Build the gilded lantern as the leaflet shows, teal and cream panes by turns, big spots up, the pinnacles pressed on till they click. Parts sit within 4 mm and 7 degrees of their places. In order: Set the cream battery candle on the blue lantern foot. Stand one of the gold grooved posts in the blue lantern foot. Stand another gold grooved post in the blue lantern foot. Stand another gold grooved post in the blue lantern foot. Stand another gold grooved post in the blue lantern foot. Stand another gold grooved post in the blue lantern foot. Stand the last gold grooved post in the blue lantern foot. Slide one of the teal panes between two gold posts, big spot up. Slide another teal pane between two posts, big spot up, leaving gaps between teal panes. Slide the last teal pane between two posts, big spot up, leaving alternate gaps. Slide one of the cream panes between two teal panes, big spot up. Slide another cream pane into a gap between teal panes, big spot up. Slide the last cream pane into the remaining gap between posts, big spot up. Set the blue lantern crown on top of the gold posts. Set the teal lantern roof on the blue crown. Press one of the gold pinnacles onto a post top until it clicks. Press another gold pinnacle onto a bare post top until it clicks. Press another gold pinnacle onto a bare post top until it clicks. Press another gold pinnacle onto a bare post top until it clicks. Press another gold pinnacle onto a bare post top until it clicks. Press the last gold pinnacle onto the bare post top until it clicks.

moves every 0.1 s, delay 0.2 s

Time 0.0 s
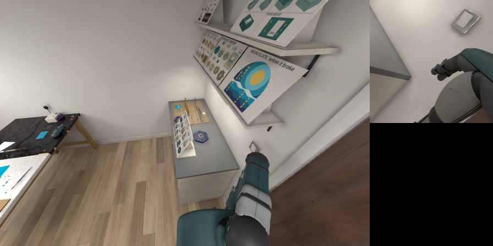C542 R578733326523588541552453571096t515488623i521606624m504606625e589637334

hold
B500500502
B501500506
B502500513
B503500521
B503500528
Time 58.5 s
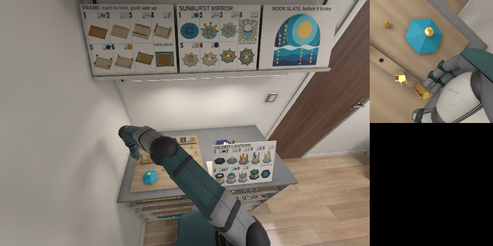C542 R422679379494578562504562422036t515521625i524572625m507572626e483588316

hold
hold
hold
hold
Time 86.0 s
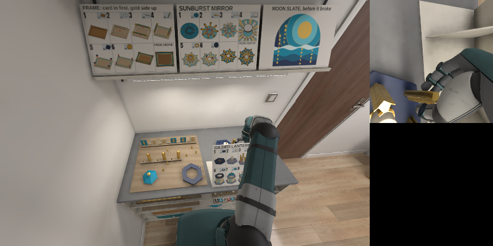C542 R599692401448582522552552432021t515529624i524565625m507565625e577588337

R492501501m500501500
R497503500t500495500i500506500m500505500
R500505500m500505500
R501504500
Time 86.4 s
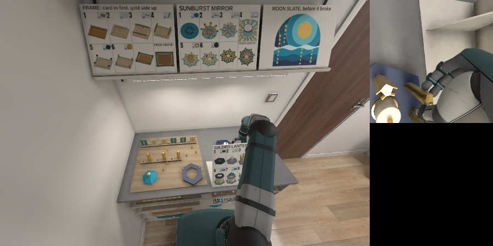C542 R595693401449583524551551431025t515527624i524567625m507567625e575586337

hold
hold
R500500500
hold
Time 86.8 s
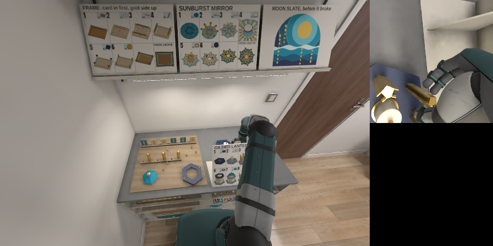C542 R596694401449583524551551431033t515524624i524571625m507571625e575587337

hold
hold
hold
hold
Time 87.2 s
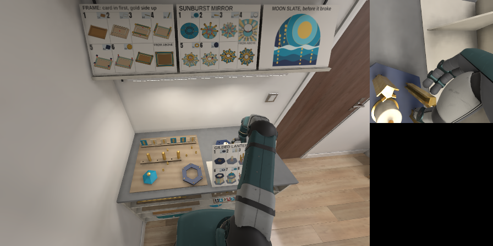C542 R596694401449583524551551431033t515523624i524571625m507571625e575587337

hold
R500497500
R500492500
R498484500501499500500
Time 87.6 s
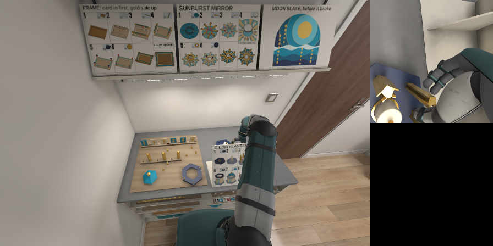C542 R596693401449583524551551431033t515523624i524571625m507571625e575587337

R495479499501495501500t501498500i500501500m500502500
R489476499501487503500
R481477499501478505500
R472481499501468507500t500499500
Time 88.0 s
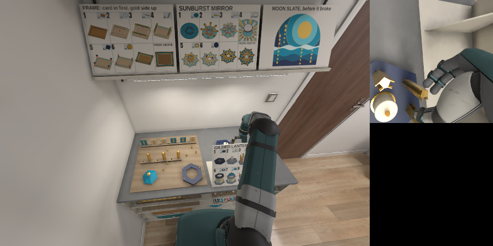C542 R592684401445581519558554439035t515522624i524572625m507572625e573581335

R465485499502461508500
R462490499502458509500
R461492498501456510500
R462496498501456510500
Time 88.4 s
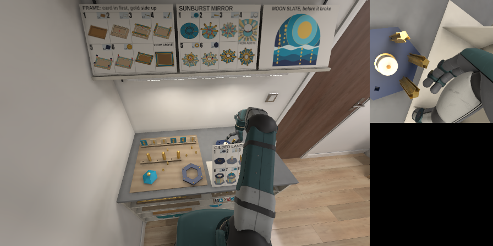C542 R579678400434575491574562473036t515522624i524572625m507573625e567577335

R462499499501456510500
R461500498501456510500
R461500498501456510500
R461500498501456510500
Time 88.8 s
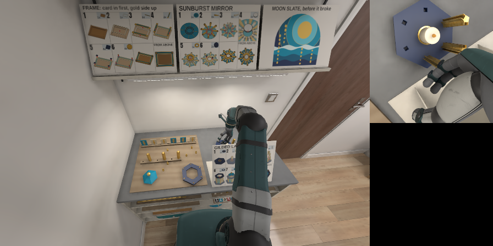C542 R562677397443566451566572521036t515522624i524572625m507573625e559578338

R461500498500456510500
R461500497500456510500
R461500496499457510500
R461500495499457510500
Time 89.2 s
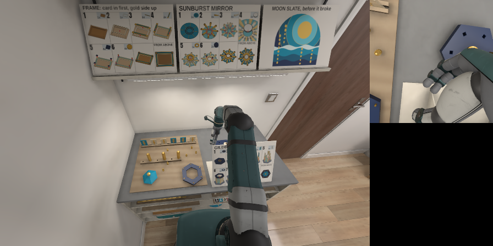C542 R546677395476560424529579554036t515522624i524572625m507573625e548580340

R460500495499456510500
R460500495498456511500
R461500494498456510500
R462500493497456511500
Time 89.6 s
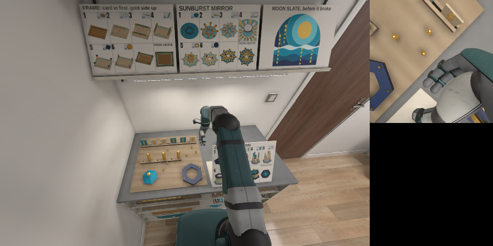C542 R530677393518558421480581555036t515522624i524572625m507573625e537582341

R462498492497456511500
R462499492496456511500
R462499491496457511500
R463499491496457511500
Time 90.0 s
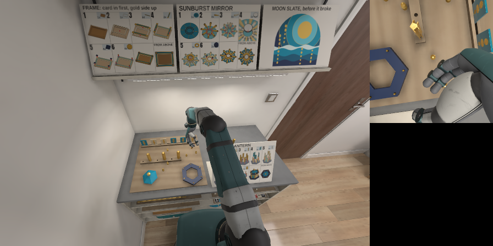C542 R515677391554561442441576525036t515522624i524572625m507573625e525583340

R464499491495456511500
R464499491494457510500
R464499491494457510500
R465499491494457511500
